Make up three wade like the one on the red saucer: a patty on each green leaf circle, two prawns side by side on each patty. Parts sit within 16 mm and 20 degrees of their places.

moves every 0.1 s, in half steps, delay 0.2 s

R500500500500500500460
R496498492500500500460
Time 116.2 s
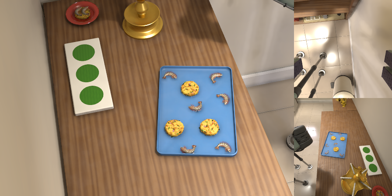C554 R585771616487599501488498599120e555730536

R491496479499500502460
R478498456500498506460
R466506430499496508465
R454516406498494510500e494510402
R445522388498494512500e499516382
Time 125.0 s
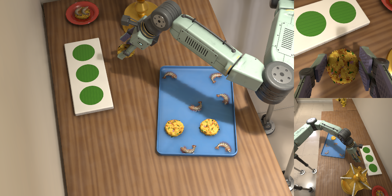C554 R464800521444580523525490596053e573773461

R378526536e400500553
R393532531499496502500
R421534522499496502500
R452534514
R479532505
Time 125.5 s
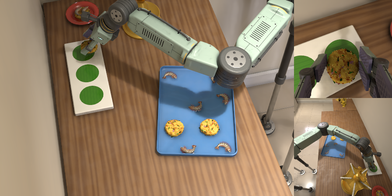C554 R434807530444580521521490597053e547773474

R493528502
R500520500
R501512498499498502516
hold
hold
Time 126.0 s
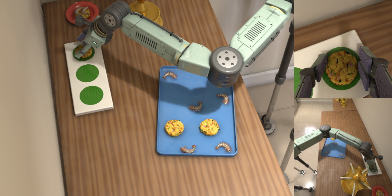C554 R432812531442579520521490597052e546776476

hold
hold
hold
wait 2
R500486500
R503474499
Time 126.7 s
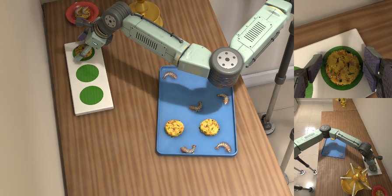C554 R432813530442579520520490597068e546776476

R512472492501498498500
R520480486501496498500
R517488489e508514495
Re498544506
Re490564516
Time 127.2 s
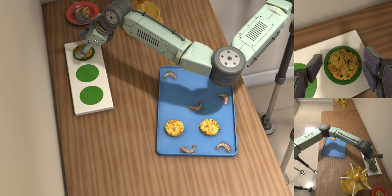C554 R434808528443580519518490598068e548775474

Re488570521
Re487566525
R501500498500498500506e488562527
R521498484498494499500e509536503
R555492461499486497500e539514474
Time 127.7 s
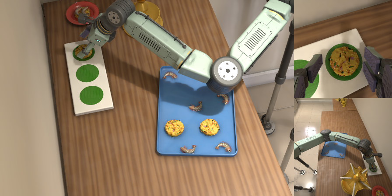C554 R435807528443580519518490598068e545792479

R587486436500478496500e569508453
R604484425501474496500e582512451
R613488420500474496500e592514453
R615490419500472496500e597514457
R615492419500472496500e599512464
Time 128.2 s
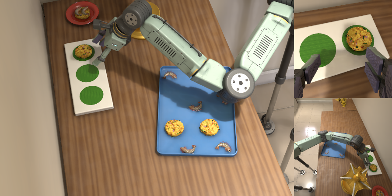C554 R453805515442581509502490599074e562796469

R615494419500472496500
R616496417500472496500
R615498419499472497500
R618500418501472498500
R618502418501470498500
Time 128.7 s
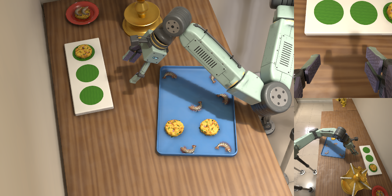C554 R482803494443582495478491597074e589801463

R615504419500472500500
R613506418498472499500
R615508419500472500500e603538534
R615508419499472502500e597542544
R609510423499474502500
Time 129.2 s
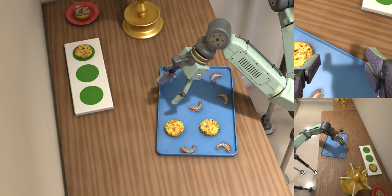C554 R512803473445581480454491588074e618810467

R595512433497476501500
R572514448499482502500
R549516465499488502500e532530535
R526514482500494500500e507526522
R511508493e497514509
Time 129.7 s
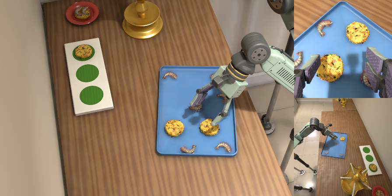C554 R536806456448579469438489578074e635819479

hold
hold
R498504499
R493520495
R489536494
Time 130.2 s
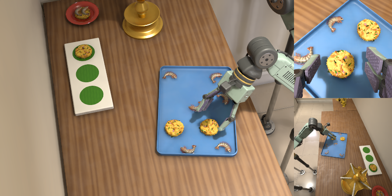C554 R538808455448579468437490577074e635821480

R489538494e492532523
R493530495e487532523
R499520497
R500512500500500500478
hold
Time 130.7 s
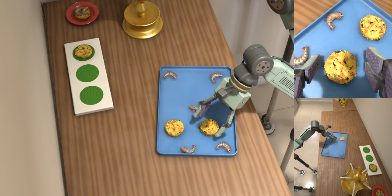C554 R536815453448579468437490577074e633828485

hold
hold
hold
hold
R500498500
